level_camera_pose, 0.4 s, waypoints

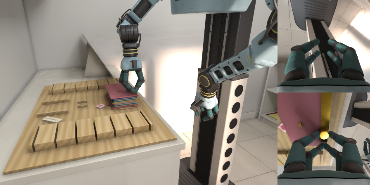R -29 263 762, 5 100 -7, 94 -2 34, 16, tips 19 -14 130, 19 17 131, -19 5 130, -19 -4 130. L 275 380 758, 11 88 45, -62 -29 72, 19, tips 19 18 131, 19 -18 131, -19 -18 131, -19 18 131. Base. Camera 1140, -1 34 94, 100 2 0
R493566440505600493594498534016t500500500i500500500m500500500r500500500 L569595439511588545438471572019t500500500i500500500m500500500r500500500 B500500500

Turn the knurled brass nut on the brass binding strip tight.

R492566440502600492599499511001t500535477i500451456m500457452r500544450 L569595440511588545438471572020r500500499
